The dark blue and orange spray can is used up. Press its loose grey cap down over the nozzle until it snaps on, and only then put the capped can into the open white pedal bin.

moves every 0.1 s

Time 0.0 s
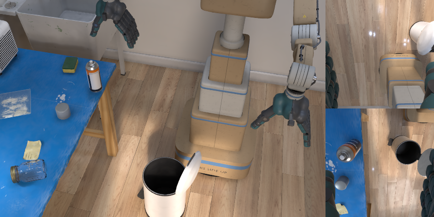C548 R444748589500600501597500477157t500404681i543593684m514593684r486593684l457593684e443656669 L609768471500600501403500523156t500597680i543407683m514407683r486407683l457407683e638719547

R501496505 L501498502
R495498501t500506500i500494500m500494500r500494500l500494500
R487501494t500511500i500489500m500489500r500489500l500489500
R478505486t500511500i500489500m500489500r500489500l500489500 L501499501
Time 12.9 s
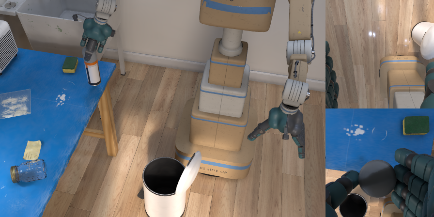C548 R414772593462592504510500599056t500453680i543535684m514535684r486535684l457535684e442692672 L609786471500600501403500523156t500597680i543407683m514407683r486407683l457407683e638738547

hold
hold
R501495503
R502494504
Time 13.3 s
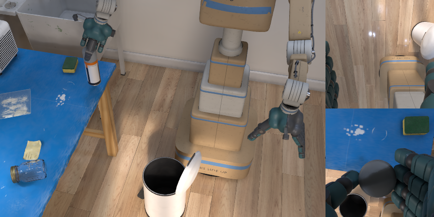C548 R414772593462592504510500599056t500453680i543535684m514535684r486535684l457535684e442692672 L610786471500600501403500523156t500597680i543407683m514407683r486407683l457407683e638738547

R502494505
R502495504
hold
hold
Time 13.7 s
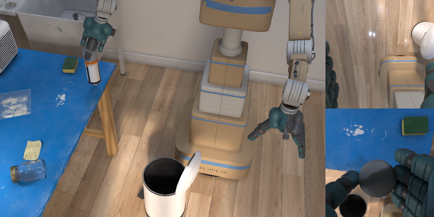C548 R415771594462592504510500599056t500453680i543535684m514535684r486535684l457535684e442689672 L610786471500600501403500523156t500597680i543407683m514407683r486407683l457407683e638738547

hold
R506495494500496501500
R512495485500491501500
R518496476499487500500
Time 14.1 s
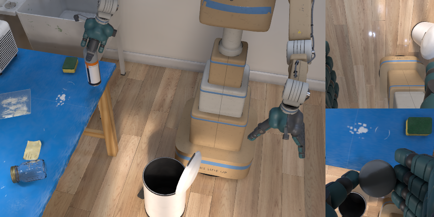C548 R417771590461592502504499600056t500453680i543535684m514535684r486535684l457535684e442696671 L610786471500600501403500523156t500597680i543407683m514407683r486407683l457407683e638738547

R521497471499485500500
R524497466499484501500
R525497463499482501500
R525499463500482500500
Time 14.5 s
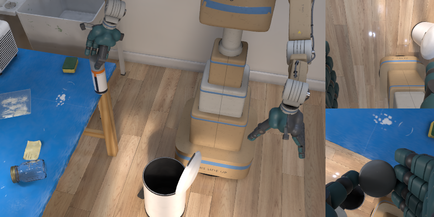C548 R426771575462592492479500598056t500453680i543535684m514535684r486535684l457535684e445717663 L609786471500600501403500523156t500597680i543407683m514407683r486407683l457407683e638738547

R525503464500482500500
R524510465499482500500
R521517468499482501500
R517527475499482501500
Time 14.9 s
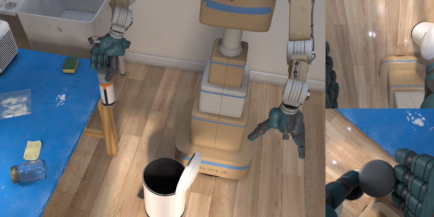C548 R435776559466592483454499589056t500453680i543535684m514535684r486535684l457535684e454738651 L610786471500600501403500523156t500597680i543407683m514407683r486407683l457407683e638738547

R514534482499481500500
R509539490499481500500
R505542496498482501500
R504543499498482501500
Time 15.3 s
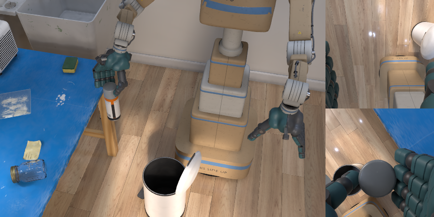C548 R440794553472592474431499572056t500453680i543535684m514535684r486535684l457535684e463750652 L610786471500600501403500523156t500597680i543407683m514407683r486407683l457407683e638738547

R507542499499482500500
R515538496499482500500
R523533492499482500500
R532522488499482500500
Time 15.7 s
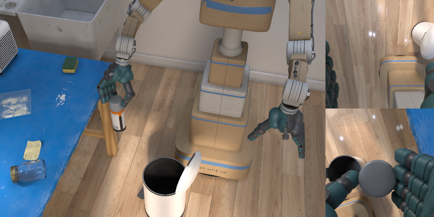C548 R446812550481592467414500550056t500453680i543535684m514535684r486535684l457535684e472759654 L609786471500600501403500523156t500597680i543407683m514407683r486407683l457407683e638738547

R538511485499482500500
R541500483499482500500
R541493483499482500500
R541490483499482500500
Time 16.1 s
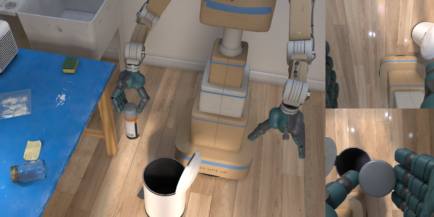C548 R463815542490592462403500525056t500453680i543535684m514535684r486535684l457535684e482766649 L610786471500600501403500523156t500597680i543407683m514407683r486407683l457407683e638738547

R541490483500482500500
R542489482500482500500
R542489482500482499500
R541490482500482499500
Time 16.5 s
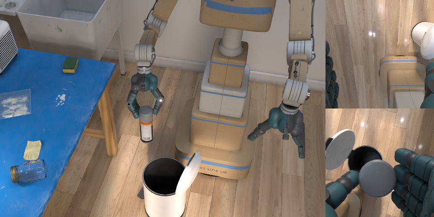C548 R480811534501592461400500498056t500453680i543535684m514535684r486535684l457535684e491770640 L610786471500600501403500523156t500597680i543407683m514407683r486407683l457407683e638738547

R540490483500482499500
R537490484499483500500
R533490486499485500500
R529491488500488499500
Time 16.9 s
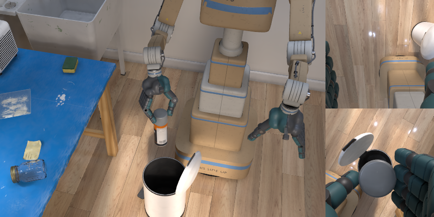C548 R496809527510592462404499473056t500453680i543535684m514535684r486535684l457535684e500772631 L610786471500600501403500523156t500597680i543407683m514407683r486407683l457407683e638738547

R525492489500490499500
R520494492500491500500
R515494494500493500500
R509495498500496499500
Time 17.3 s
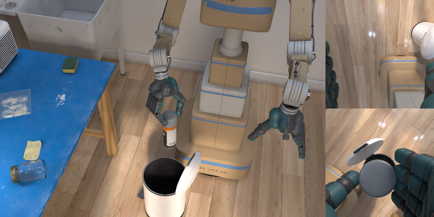C548 R505807523516592464408500460056t500453680i543535684m514535684r486535684l457535684e506772625 L610786471500600501403500523156t500597680i543407683m514407683r486407683l457407683e638738547

hold
hold
hold
hold
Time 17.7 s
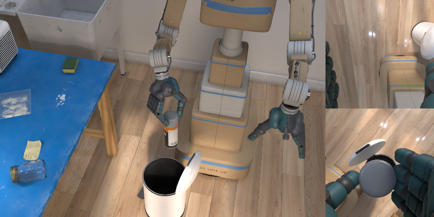C548 R506807522517592464409501459056t500453680i543535684m514535684r486535684l457535684e506772624 L610786471500600501403500523156t500597680i543407683m514407683r486407683l457407683e638738547

hold
R500498500
R500499500
hold
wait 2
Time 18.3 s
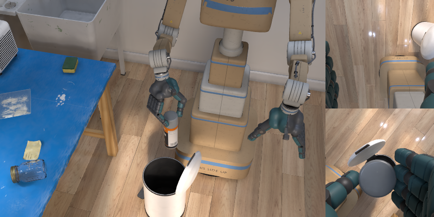C548 R506807522517592464409501459056t500453680i543535684m514535684r486535684l457535684e506772624 L610786471500600501403500523156t500597680i543407683m514407683r486407683l457407683e638738547

hold
L501499502
R500500501 L500502502
R500505501e500505495 L500505502e497502497
R501509501e500511495 L501509502e497507496
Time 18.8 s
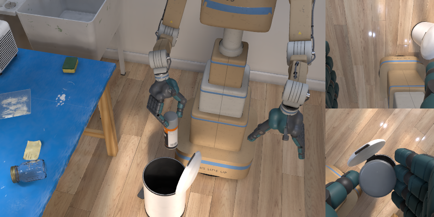C548 R506809522517592464409501459056t500453680i543535684m514535684r486535684l457535684e506773624 L609787471500600501403500523156t500597680i543407683m514407683r486407683l457407683e638739547

R501512501e499515495 L501513501e498511496
R500514501e499517495 L501516501e498513496
R500519502e499519496 L501520502e498516497
R500522502e500520496 L501523502e497518497
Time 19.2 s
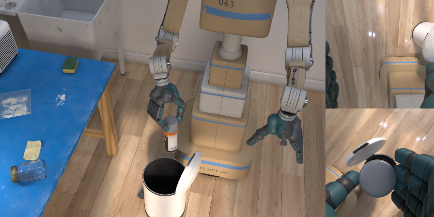C548 R506817522517592464409501459056t500453680i543535684m514535684r486535684l457535684e506781624 L610796471500600501403500523156t500597680i543407683m514407683r486407683l457407683e638747547

R501523501e501521496 L500525502e497518497
R501520501e500520495 L500522502e497518497
R501519501e499520495 L501520501e498517496
R500518501e499520495 L501518501e498517496
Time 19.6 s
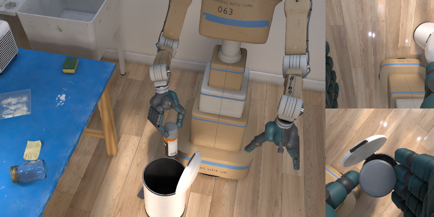C548 R506827522517592464409501459056t500453680i543535684m514535684r486535684l457535684e506790625 L610806471500600501403500523156t500597680i543407683m514407683r486407683l457407683e638757547

R500518501e499520495 L501519502e498517496
R500516501e498519495 L500518502e498517496
R500517501e499519495 L500519502e498517496
R500517501e499519495 L501518501e498516496
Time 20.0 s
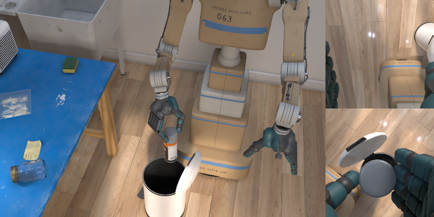C548 R506836522517592464409501459056t500453680i543535684m514535684r486535684l457535684e506799625 L610815471500600501403500523156t500597680i543407683m514407683r486407683l457407683e638767547

R500517501e499519495 L501518501e498516495
R501518501e499520495 L501519501e498517496
R501518501e499520495 L500519502e498518496
R501517501e499520495 L500518502e498518496
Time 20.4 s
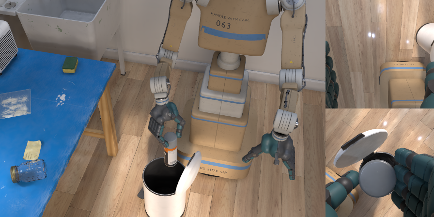C548 R506845522517592464409501459056t500453680i543535684m514535684r486535684l457535684e506808625 L610824471500600501403500523156t500597680i543407683m514407683r486407683l457407683e638777547

R500516501e498520495 L500518502e498518496
R500519502e498520496 L501520501e498518496
R500519502e499520496 L501519501e498518496
R501517501e498520495 L500518501e498518495
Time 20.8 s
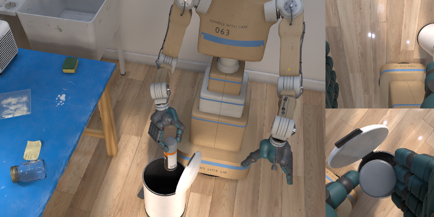C548 R506854522517592464409501459056t500453680i543535684m514535684r486535684l457535684e505818625 L610833471500600501403500523156t500597680i543407683m514407683r486407683l457407683e638787546

R500517501e498520495 L500519502e498519495
R500518501e498520495 L501519502e498519496
R500519501e499520495 L501519502e498519496
R501517501500500500500e498520495 L500518501e498518495
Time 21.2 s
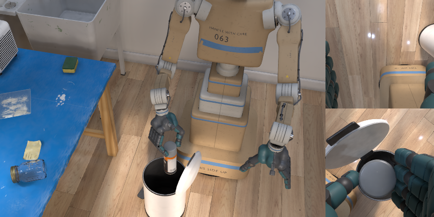C548 R506863522517592464409501459056t500453680i543535684m514535684r486535684l457535684e505827625 L610842471500600501403500523156t500597680i543407683m514407683r486407683l457407683e639797546

R501516501e498520495 L500518501e498519495
R501516501e498520495 L500518501e499519495
R500518501e498520496 L501519502e499520496
R500518501e498520496 L501519501e499519495
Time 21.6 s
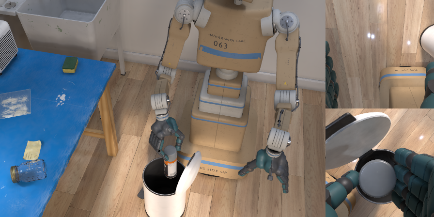C548 R506872522517592464409501459056t500453680i543535684m514535684r486535684l457535684e504836624 L610851471500600501403500523156t500597680i543407683m514407683r486407683l457407683e639807545

R500517501e498520496 L501518501e499519495
R501516501e497520495 L500517501e499519495
R500517501e497520496 L501518501e499520495
R500517501e497520495 L501518501e499520495
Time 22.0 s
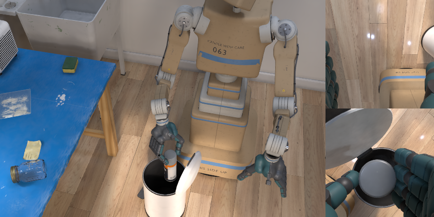C548 R506880522517592465409501459056t500453680i543535684m514535684r486535684l457535684e503845624 L610860471500600501403500523156t500597680i543407683m514407683r486407683l457407683e640817544

R500516500e497520495 L500516501e499520495
R500513501e496520494 L500514501e499519494
R500509501e495518494 L501511501e499517494
R500505500e497512495 L500506501e499511495
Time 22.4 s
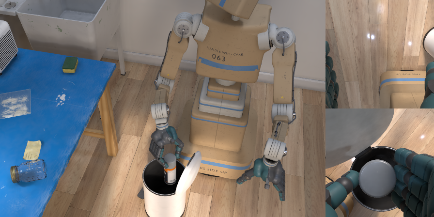C548 R506887522517592464409501459056t500453680i543535684m514535684r486535684l457535684e502854624 L610866471500600501403500523156t500597680i543407683m514407683r486407683l457407683e640827543

Re499505495 Le498503496
hold
hold
hold
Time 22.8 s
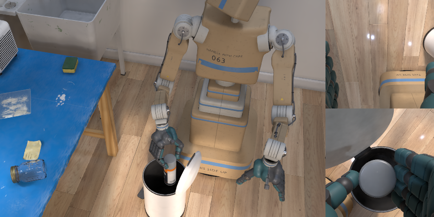C548 R506888522517592464409500459056t500453680i543535684m514535684r486535684l457535684e501855623 L610867471500600501403500523156t500597680i543407683m514407683r486407683l457407683e640828543

hold
hold
hold
R500510502
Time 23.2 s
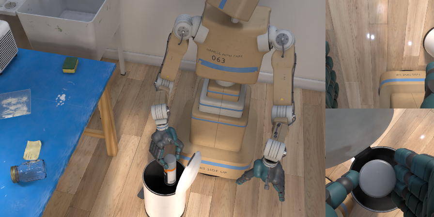C548 R506888522517592464409500459056t500453680i543535684m514535684r486535684l457535684e501855623 L610867471500600501403500523156t500597680i543407683m514407683r486407683l457407683e640828543

R499523502
R498535502
R498539502499501501500
R498541503
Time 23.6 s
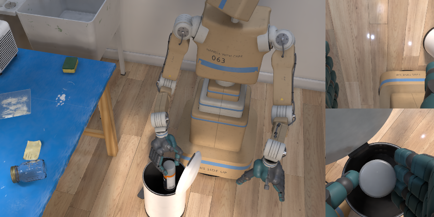C548 R505905523516592464409500459056t500453680i543535684m514535684r486535684l457535684e505857627 L610867471500600501403500523156t500597680i543407683m514407683r486407683l457407683e640828543

R499541503
R498541502
R499542502
R500542502
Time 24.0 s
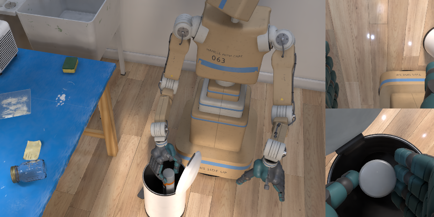C548 R505924523516592464409500459056t500453680i543535684m514535684r486535684l457535684e509858628 L610867471500600501403500523156t500597680i543407683m514407683r486407683l457407683e640828543

R500541502
R500541501
R500541501
R500540500
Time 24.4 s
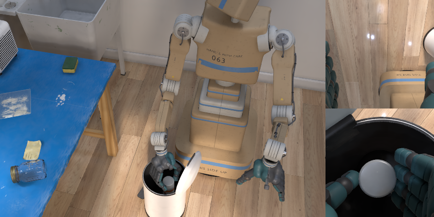C548 R505943523516592464409500459056t500453680i543535684m514535684r486535684l457535684e510858625 L610867471500600501403500523156t500597680i543407683m514407683r486407683l457407683e640828543

R500539500
R500537501
R500532501
R499524500
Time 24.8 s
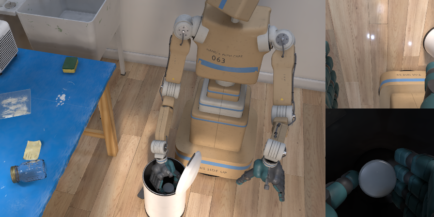C548 R505960523516592464409500459056t500453680i543535684m514535684r486535684l457535684e511856617 L610867471500600501403500523156t500597680i543407683m514407683r486407683l457407683e640828543

R499518500
R500513501
R500510501
R500507500
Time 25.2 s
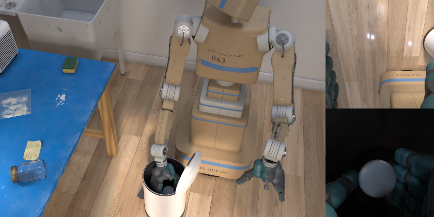C548 R505967523516592464409500459056t500453680i543535684m514535684r486535684l457535684e510854611 L610867471500600501403500523156t500597680i543407683m514407683r486407683l457407683e640828543

R500505501
R500503501
R500503503
hold
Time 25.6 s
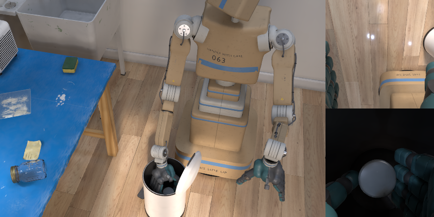C548 R505968522516592463409500459056t500453680i543535684m514535684r486535684l457535684e510852607 L610867471500600501403500523156t500597680i543407683m514407683r486407683l457407683e640828543

hold
hold
R500497501500500500500 L500498501
hold
hold
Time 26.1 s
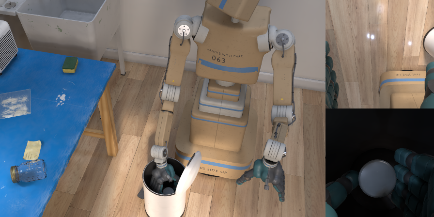C548 R505968522516592464409500459056t500453680i543535684m514535684r486535684l457535684e510853607 L610867471500600501403500523156t500597680i543407683m514407683r486407683l457407683e640828543

hold
hold
R500496501
hold
hold
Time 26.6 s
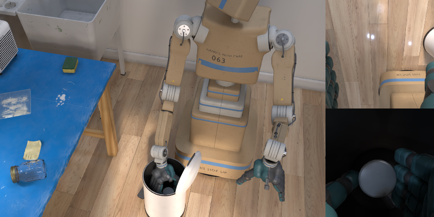C548 R505968522516592464409500459056t500453680i543535684m514535684r486535684l457535684e510853607 L610867471500600501403500523156t500597680i543407683m514407683r486407683l457407683e640828543

hold
R501497501t500516497i500492498m500492498r500492498l500492498
Rt500506500i500497500m500497500r500497500l500497500
Rt500499500i500501500m500501500r500501500l500501500
R500497501t500499500i500502500m500502500r500502500l500502500
Rt500499500i500502500m500502500r500502500l500502500
Rt500498500i500502500m500502500r500502500l500502500
Rt500495500i500507500m500507500r500507500l500507500
Rt500488500i500515499m500518499r500516499l500515499
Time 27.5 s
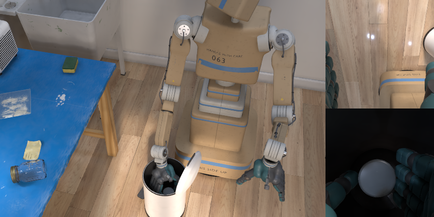C548 R505968522516592463409500459064t500449680i543538684m514538684r486538684l457538684e510853607 L610867471500600501403500523156t500597680i543407683m514407683r486407683l457407683e640828543

Rt500486500i500515499m500515499l500515499
hold
Rt500497500i500504500m500504500r500504500l500504500
Rt500502500
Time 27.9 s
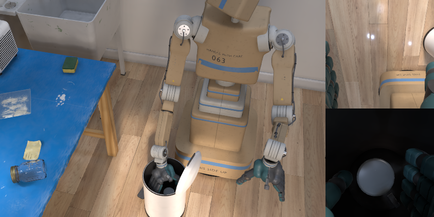C548 R505968522516592463409500459088t500439680i543553683m514553683r486553683l457553683e510853607 L610867471500600501403500523156t500597680i543407683m514407683r486407683l457407683e640828543

Rt500505500
Rt500506500
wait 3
R500492503501500500500
R500484505
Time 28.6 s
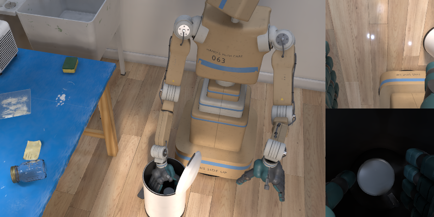C548 R505967522516592464409500459084t500443680i543553683m514553683r486553683l457553683e510853609 L610867471500600501403500523156t500597680i543407683m514407683r486407683l457407683e640828543

R500472504
R500461502
R500452500
R500449501
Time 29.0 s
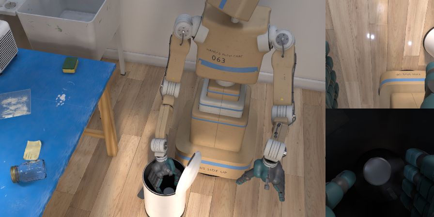C548 R504952523516592464409500459084t500444680i543553683m514553683r486553683l457553683e511857621 L610867471500600501403500523156t500597680i543407683m514407683r486407683l457407683e640828543

R501448501
R501448500
R501449500
R500451500
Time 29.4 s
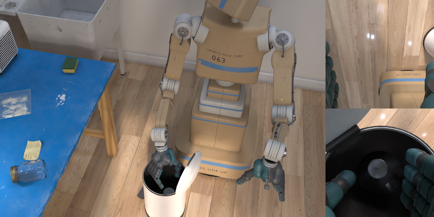C548 R505930523515592464409500460084t500444680i543553683m514553683r486553683l457553683e510858628 L610867471500600501403500523156t500597680i543407683m514407683r486407683l457407683e640828543

R500456501
R501461500
R501467500
R500474500
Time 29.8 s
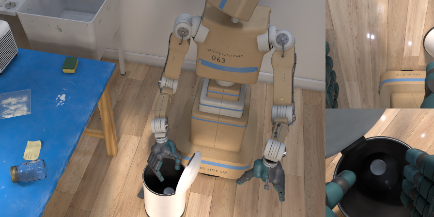C548 R505913523516592464409500460084t500444680i543553683m514553683r486553683l457553683e508858629 L610867471500600501403500523156t500597680i543407683m514407683r486407683l457407683e640828543

R500485500
hold
hold
hold
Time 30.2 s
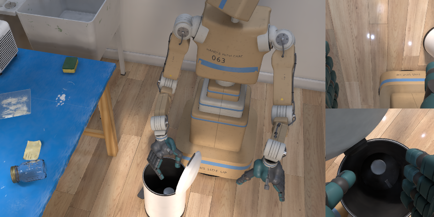C548 R505910523516592464409500459084t500444680i543553683m514553683r486553683l457553683e507858628 L610867471500600501403500523156t500597680i543407683m514407683r486407683l457407683e640828543

hold
hold
hold
hold
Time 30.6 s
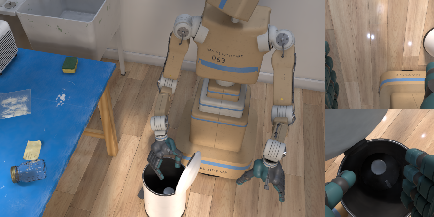C548 R505910523516592464409500459084t500444680i543553683m514553683r486553683l457553683e506858628 L610867471500600501403500523156t500597680i543407683m514407683r486407683l457407683e640828543

hold
hold
hold
hold
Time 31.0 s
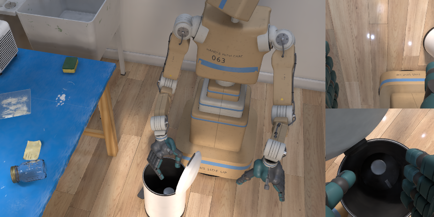C548 R505910523516592464409500459084t500444680i543553683m514553683r486553683l457553683e506858628 L610867471500600501403500523156t500597680i543407683m514407683r486407683l457407683e640828543

done
